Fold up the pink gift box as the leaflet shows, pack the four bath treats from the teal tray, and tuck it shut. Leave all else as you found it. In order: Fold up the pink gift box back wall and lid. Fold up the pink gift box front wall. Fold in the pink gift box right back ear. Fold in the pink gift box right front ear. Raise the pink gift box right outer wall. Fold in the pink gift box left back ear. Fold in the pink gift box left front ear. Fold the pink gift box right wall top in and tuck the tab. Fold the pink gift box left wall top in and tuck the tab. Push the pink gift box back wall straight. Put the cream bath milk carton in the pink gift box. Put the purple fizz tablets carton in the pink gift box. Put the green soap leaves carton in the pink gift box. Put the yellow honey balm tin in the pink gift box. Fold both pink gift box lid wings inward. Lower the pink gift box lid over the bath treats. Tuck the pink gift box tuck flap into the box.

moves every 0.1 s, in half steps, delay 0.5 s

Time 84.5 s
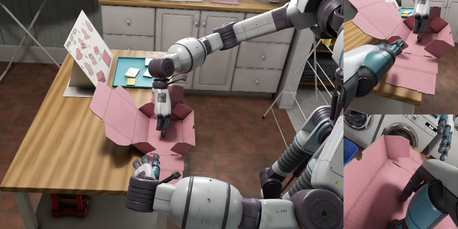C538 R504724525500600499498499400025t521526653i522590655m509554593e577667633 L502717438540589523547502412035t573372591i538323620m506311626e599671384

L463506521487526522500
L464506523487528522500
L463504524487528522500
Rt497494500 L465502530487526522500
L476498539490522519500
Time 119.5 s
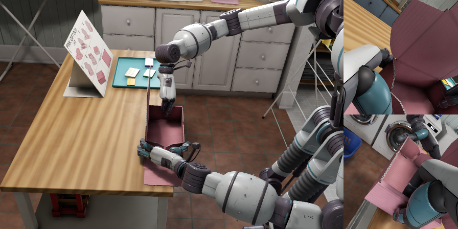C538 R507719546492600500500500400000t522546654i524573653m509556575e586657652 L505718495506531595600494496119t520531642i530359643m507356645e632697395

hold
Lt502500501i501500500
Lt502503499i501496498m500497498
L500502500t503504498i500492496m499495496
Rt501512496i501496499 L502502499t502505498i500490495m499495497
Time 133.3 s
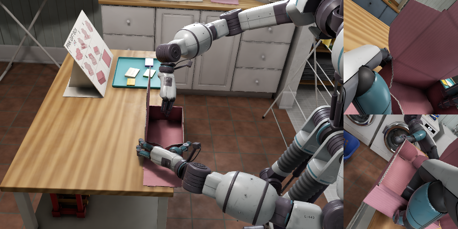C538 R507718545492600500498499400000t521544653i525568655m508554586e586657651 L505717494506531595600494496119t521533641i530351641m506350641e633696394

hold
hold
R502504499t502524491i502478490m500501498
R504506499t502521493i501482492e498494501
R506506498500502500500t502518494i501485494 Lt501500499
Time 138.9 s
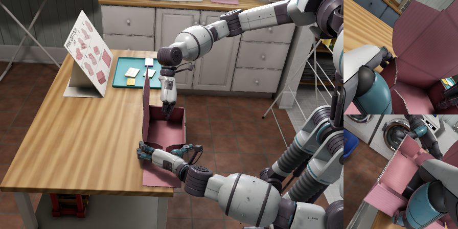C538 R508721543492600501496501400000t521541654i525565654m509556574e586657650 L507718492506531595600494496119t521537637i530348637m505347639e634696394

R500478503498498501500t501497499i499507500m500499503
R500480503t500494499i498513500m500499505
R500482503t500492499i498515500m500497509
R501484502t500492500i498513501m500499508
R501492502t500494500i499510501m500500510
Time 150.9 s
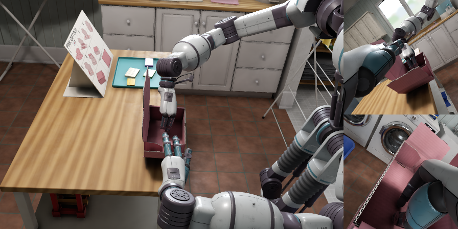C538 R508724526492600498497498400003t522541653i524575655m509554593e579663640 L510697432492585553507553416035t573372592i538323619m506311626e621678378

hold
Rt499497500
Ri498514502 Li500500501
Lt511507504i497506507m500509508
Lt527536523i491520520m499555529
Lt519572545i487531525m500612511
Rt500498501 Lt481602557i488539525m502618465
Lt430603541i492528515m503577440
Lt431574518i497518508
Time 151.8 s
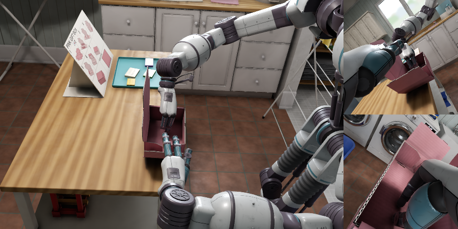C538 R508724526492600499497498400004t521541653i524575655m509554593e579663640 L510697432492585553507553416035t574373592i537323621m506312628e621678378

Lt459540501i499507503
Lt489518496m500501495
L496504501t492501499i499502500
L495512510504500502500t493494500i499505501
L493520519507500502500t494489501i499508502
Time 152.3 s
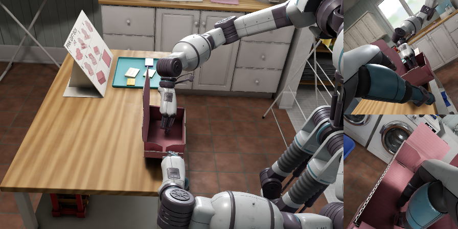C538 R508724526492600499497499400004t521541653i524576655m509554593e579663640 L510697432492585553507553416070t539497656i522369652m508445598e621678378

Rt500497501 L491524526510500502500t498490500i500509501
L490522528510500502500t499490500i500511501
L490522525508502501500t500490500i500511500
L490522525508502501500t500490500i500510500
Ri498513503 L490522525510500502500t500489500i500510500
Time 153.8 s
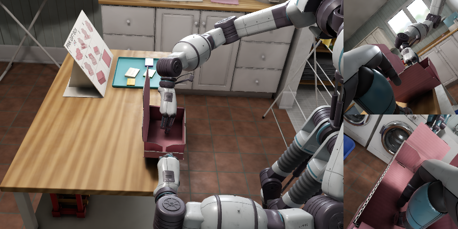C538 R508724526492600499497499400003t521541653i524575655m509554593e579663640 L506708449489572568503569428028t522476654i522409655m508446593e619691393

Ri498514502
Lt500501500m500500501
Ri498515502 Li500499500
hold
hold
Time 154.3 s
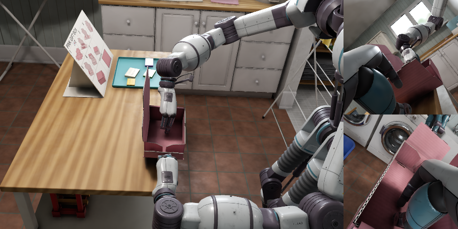C538 R508724526492600499497498400004t521540653i524575655m509554593e579663640 L505710452488569571502572431019t522470653i523415655m509446592e618693397

Rt500497501
hold
Ri498513503 L495504504
L498512523508500501500
L501518544514500501500
Rt500497501 L501506550e507518523
L497480545e504506507
L496470538e501500502
L497474539497500500500
L499478541492500499500
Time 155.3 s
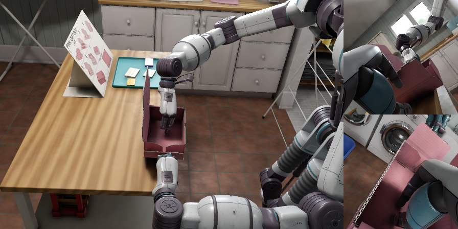C538 R508724526492600499497499400004t521540653i524575655m509554593e579663640 L506712456488566574502575433020t522470653i523414655m508446593e619696400

L497484542486500499500
L497486542485502497500
L497486545485502497500
L497492545483502499500
L498498544483502499500
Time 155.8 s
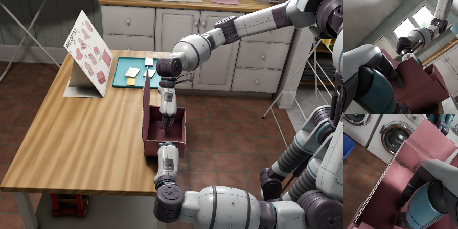C538 R508724526492600499497499400004t521541653i524575655m509554593e579663640 L506706468488566574502575434020t522470653i523414655m508446593e619696401

L498502544483502499500i499499500
Ri498514503 L498504547483502499500
L497510542477502498500
L497518537469504498500
Rt501498501 L497524527465504499500i499497500
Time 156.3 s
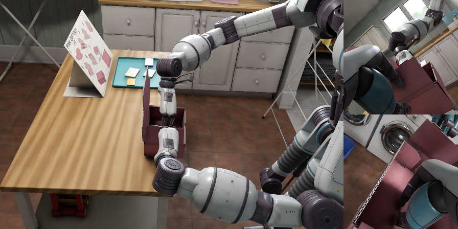C538 R508724526492600499497499400004t521541653i524575655m509554593e579663640 L506703479490577563502563423020t522470653i523414655m508446593e614694400

Ri498515502 L494528518462504499500i499497501
L495528510462504499500
Ri498515502 L495522507462504499500
Rt501498500 L496522501462504499500
L495520497464502502500
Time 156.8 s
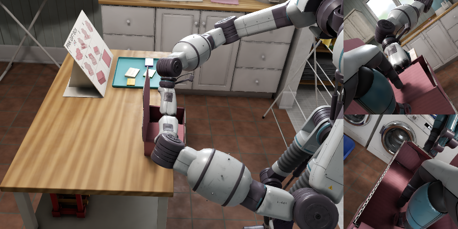C538 R508724526492600499497499400004t521540654i524575655m509554593e579663640 L507706489492589544500544410020t522470653i523415654m508446593e606690400

L496514495477502501500i500501499
Li500502499
L495506497
Li500503500
Li500504500
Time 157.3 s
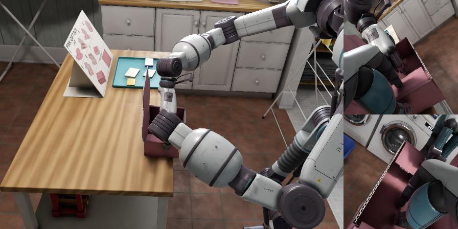C538 R508724526492600499497499400004t521540654i524576655m509554593e579663640 L506712490494599511497511401022t522470653i522411655m508446593e596683399

Lt500499500i500501500
Rt501499500i498514501 L496508498t500496500
L496512498497500500500
L497516500t500496500
L497516500t500497500
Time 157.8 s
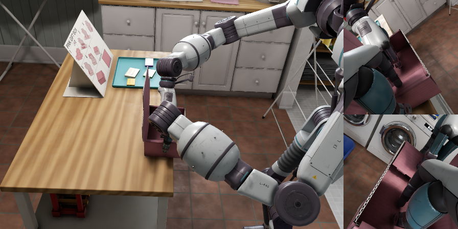C538 R508724526492600499497498400004t521540653i524576655m509554593e579663640 L506713490493600504497504400022t522470653i522411655m508446593e594682399

Ri498512503 L497516500499500498500t500497500
L497514500t499497500
Rt501498501i498511503 L497514500497500500500t499497500
L497516500t500497500
L497516500t500497500
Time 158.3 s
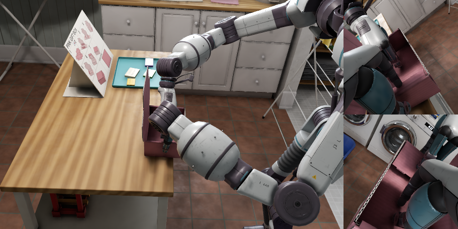C538 R508724526492600500497499400005t521541653i524577654m509554593e579663640 L506714490493600503497503400017t522466653i522411655m508446593e595683400

Rt501499501 L497516500t500497500
L497510500499500498500t500500501
L497508500t500498499i500505499m500500499
Ri498511502 Lt501496499i501507499m500500497
L497508500500502500500t501495498i501507499m500500496
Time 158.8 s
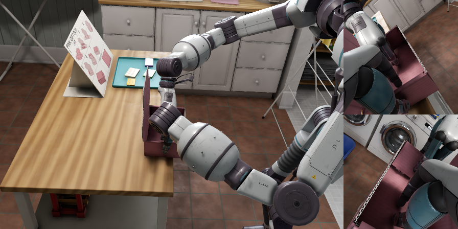C538 R508724526492600499497499400004t521540653i524576655m509554593e579663640 L506717490493600501497501400013t521462653i522411655m508446593e595683400

Lt501494498m500500496
Li501506499m500500496
Rt501498500 Lt501494498i501506499m500500496
Lt500493499i501507499m500500496
Lt501492498m500500496
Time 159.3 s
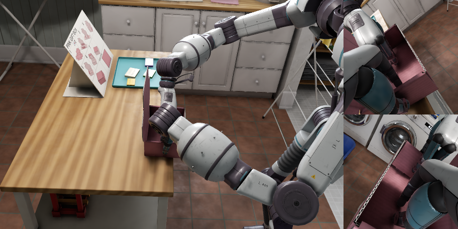C538 R508724526492600499497499400004t521541654i524576655m509554593e579663640 L507718490493600500497500400011t521461653i522413654m508446591e594683400

Rt501499500i498511503 Lt501491498i501508499m500500497
Lt501489497i501508498m500499497
Li501508498m500499497
Rt500501500 Lt501489497
Ri498513502 L497502503t501487496i501509498m500500499
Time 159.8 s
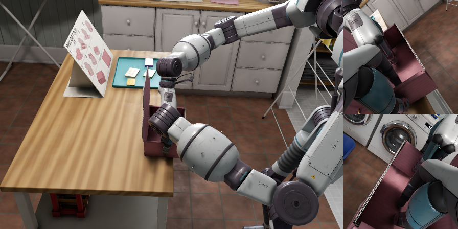C538 R508724526492600499497499400005t521540653i524576655m509554593e579663640 L506718490493600500496500400008t522459652i523416654m509446584e594683400

L497500503t502486496i501509498m500500501
L497496503t502485496i501510498m500500502
Rt499501500 L497494503t502484495i501511497
Ri498513501 L497492503t502482495i502512497
Rt499502499i498514501 L497490503t502481494i502513496
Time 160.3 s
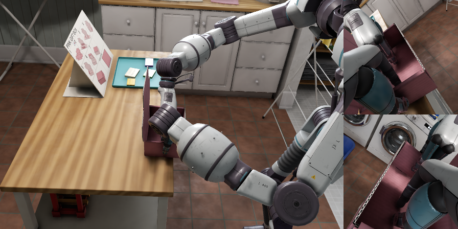C538 R508724526492600499497498400004t522540653i524574656m509554593e579663640 L507718489493600500496500400006t521458652i523420654m509445580e595683400

L497488503t503480493i502514496
L498488504t503478493i502515496
Rt499501500 L498488504t503477492i502516495m500500499
L497488503t503476491i503516495
Ri498511503 L497488503t503475491i503517495
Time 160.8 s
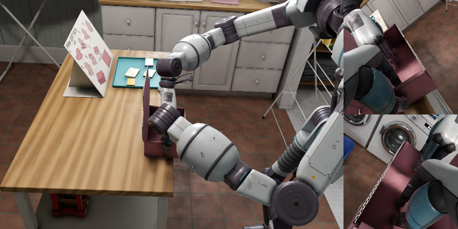C538 R508724526492600499497499400004t522541653i524576655m509554593e579663640 L507717489493600500496500400005t522457653i523421654m509445582e594683400

Li503518494m500500499
Lt503473490i503520494
Li503521493m500500499
Rt500499500
Ri498513503 L497496505t503478492i503517495m500499499
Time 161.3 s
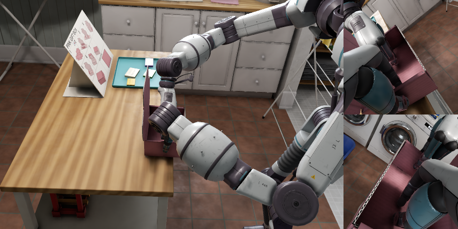C538 R508724526492600499497499400004t522541653i524576654m509554593e579663640 L507716489493600500496500400003t522456653i524422654m509445581e594682400

L497504505t503480493i502513496
Ri498514503 L497512505t502482494i501511497
L500516506t502483494i501509497
L500520506t502484495i501508498
Lt502485495i501507498
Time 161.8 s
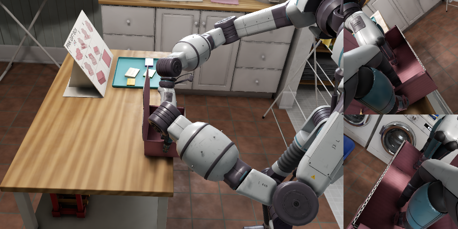C538 R508724526492600498497498400003t521541653i524575655m509554593e579663640 L507716489493600500496500400003t522457653i524422654m509444580e594682400

Lt501486496i501509498
Li501508498
Ri498514502 Lt501486496
L497514503t502479494i502514496m500501500
L497510503t503473490i504520493
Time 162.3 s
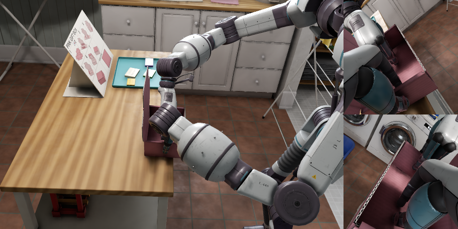C538 R508724526492600498496498400004t521541653i524575655m509554593e580663640 L507717489493600500496500400005t521458653i524423654m509444579e595683400

L497506503t503472490i504521493
L497504503
L497502503
Rt501500501 L497498503
L497496503
L498494504500500500500
L498490504
Rt501499500 L498488504
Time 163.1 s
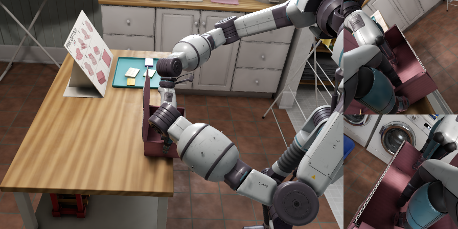C538 R508724526492600499496498400004t521541653i524575655m509554593e579663640 L506717489493600500497500400003t522457653i525423654m509445579e594683400

L497486503
Rt501499500 L498486504
L498486504
hold
hold
Rt499500500
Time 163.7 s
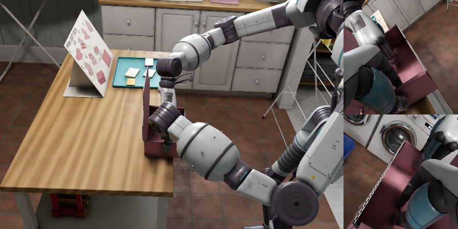C538 R508724526492600499497499400003t521541654i524575655m509554593e579663640 L506716489493600500497500400003t522457653i525424654m509445579e594682400

Ri498515503
L497496503t501486496i501511497
L498502504t500501500i500501500
L497508505i500499500
L497512505
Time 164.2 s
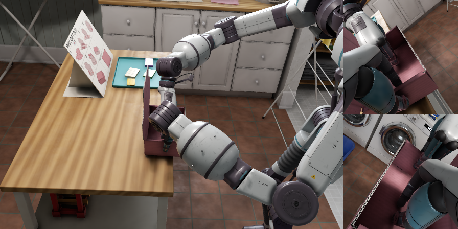C538 R508723526492600498497498400004t522541654i524575654m509554593e579663640 L507715489493600500497500400003t522457653i525423654m509445579e594682400

L497520503t500499499i500498500
Rt500499500 L498524501i500499500
L498520501t500499499i500498500
Ri498513502 L496512501
Rt500498500 L496506501i500499499
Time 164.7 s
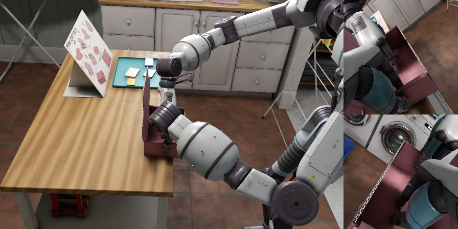C538 R508724526492600499497499400003t521542653i524576655m509554593e579663640 L506716490493600500497500400007t522461654i525423654m509445579e594682400

hold
Ri498512502 Lt501497500
Lt500496499i498497501m500501514
L497502500t500489497i499505499m500501512
L496498498t501480494i501515497m500500506
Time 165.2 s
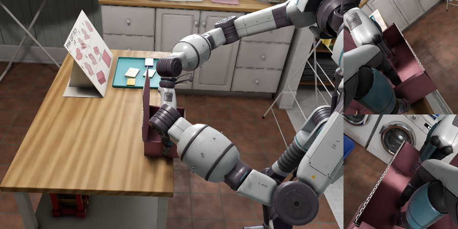C538 R508724526492600499497498400004t521541653i524576655m509554593e579663640 L507719490493600500497500400011t522463654i524419654m509445579e595683401

L496500498t502473490i504525492m500499498
Li503521493
Rt500499501 Lt502473491m500500496
Ri498512503 L497498503i503518494m500500496
Lt502474491m500500496
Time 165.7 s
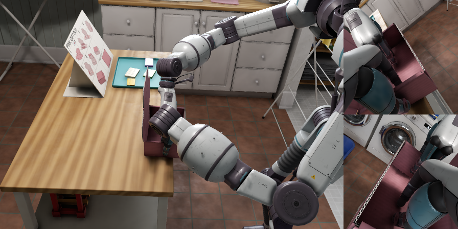C538 R508724526492600498497498400004t521541653i524576655m509554593e579663640 L507718490493600500497500400009t522461653i523418654m509447587e595683400

hold
L497498503m500499498
Ri498513502
hold
L498496504
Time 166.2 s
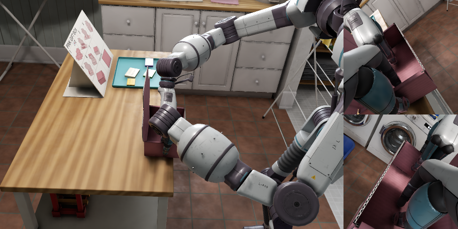C538 R508724526492600499497499400004t521541653i524576655m509554593e579663640 L507718489493600500497500400004t522459653i524423653m509445582e595683400

Ri498513501
Rt500499500
L497494503
Rt500498500
hold
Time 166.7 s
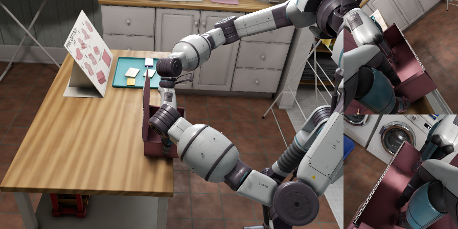C538 R508724526492600499497498400004t521541654i524575656m509554593e579663640 L507718489493600500497500400004t522458653i524423653m509444579e595683400

hold
hold
Ri498511502
hold
hold
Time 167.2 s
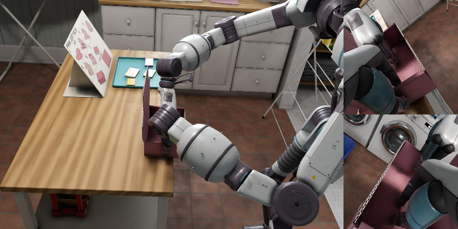C538 R508724526492600499497499400004t521541653i524577655m509554593e579663640 L507718489493600500497500400004t522458653i524424653m509444579e595683400

Ri498510503
hold
hold
hold
Rt500500501
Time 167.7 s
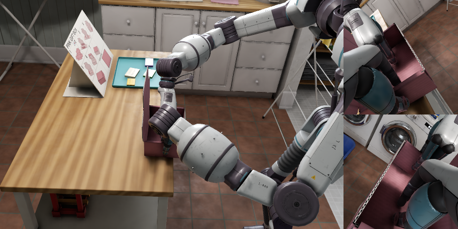C538 R508724526492600499497499400004t521541653i524576655m509554593e579663640 L507718489493600500497500400003t522458653i524424653m509444579e595683400

hold
hold
Rt500499500
Rt500499500
hold
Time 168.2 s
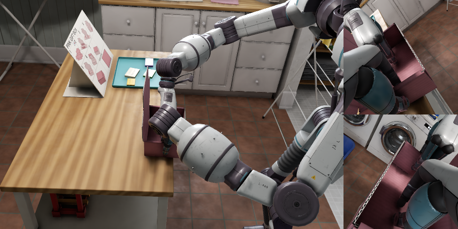C538 R508724526492600498497498400004t521540653i524575655m509554593e579663640 L507718489493600500497500400003t522458653i524425653m509444579e595683400

Rt500500499
Ri498512501 L498492504
L498490504
Ri499512501 L497488505
Rt500500501 L497486505t501475490m500500499
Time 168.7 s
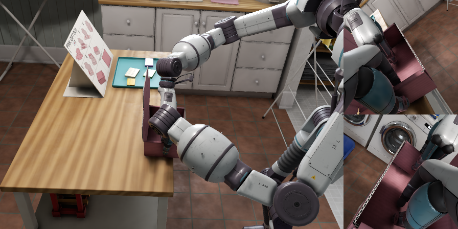C538 R508724526492600499497499400004t521541654i524575655m509554593e579663640 L507718489493600500497500400003t522458653i524425653m509444579e595683400

L498486504
L498486504
Ri498511503 L497486505
Rt500499500 L497486505
Ri498511503 L497484505
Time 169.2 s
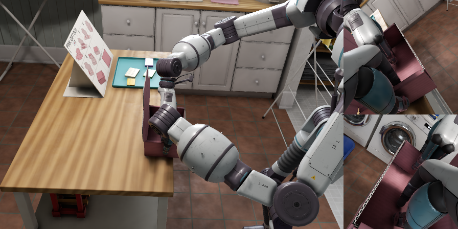C538 R507724526492600499497498400004t521541653i524576654m509554593e579663640 L506718489493600500497500400002t522457653i524426653m509444579e595683400

L497484505t501475491i503517494
Ri498512503 L497482505
L497482505t501475491
Ri498512503 Lt501475491i503515495
hold
